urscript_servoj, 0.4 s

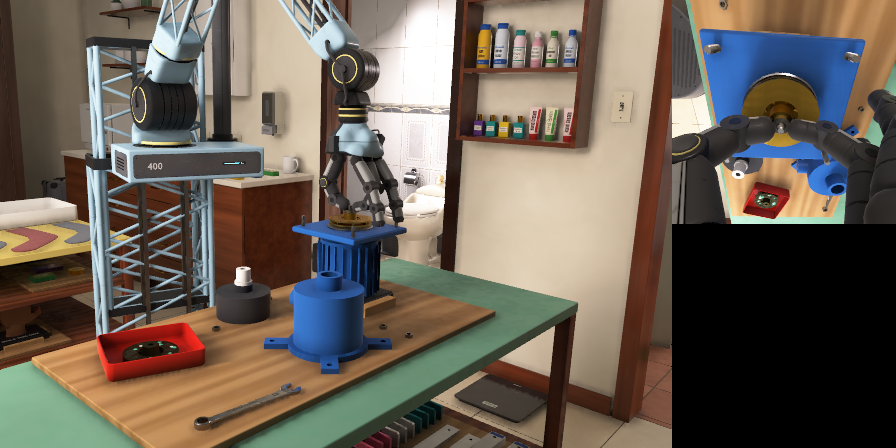R joints -9 31 15 111 -13 39 15, 636 222 1011, 2 0 -100, 95 30 2, 12, tips 0 -21 158, 30 95 176, 0 14 160, -30 94 176. Torso joints 565. Base. Camera 1687 -441 1240, -84 50 -21, 51 86 2
servoj([-0.1582, 0.5350, 0.2647, 1.9320, -0.2191, 0.6821, 0.2551])
rq_move(236)
set_thumb([0.000, -0.021, 0.158])
set_index([0.030, 0.095, 0.176])
set_middle([0.000, 0.014, 0.160])
set_ring([-0.030, 0.094, 0.176])
set_torso([0.565])
set_base([0.000, 0.000, 0.0000])

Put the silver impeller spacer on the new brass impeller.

servoj([-0.1582, 0.5325, 0.2652, 1.9322, -0.2183, 0.6827, 0.2546])
rq_move(232)
set_thumb([0.000, -0.023, 0.158])
set_middle([0.000, 0.015, 0.160])
set_base([0.000, 0.000, 0.0001])
